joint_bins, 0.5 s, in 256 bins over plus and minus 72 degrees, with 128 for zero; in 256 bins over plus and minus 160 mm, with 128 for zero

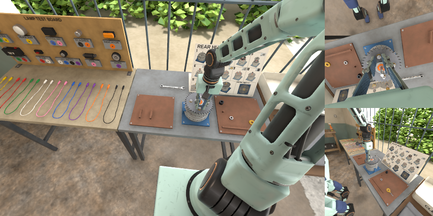R joints 32 26 37 123 -26 38 -158, 427 -5 137, 0 -1 -100, -1 100 -1, 22. Torso joints 415. Base. Camera -8 143 711, 57 6 -82, 11 -99 0

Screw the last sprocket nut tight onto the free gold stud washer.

129 128 129 128 129 128 126 18 128 128 128 128
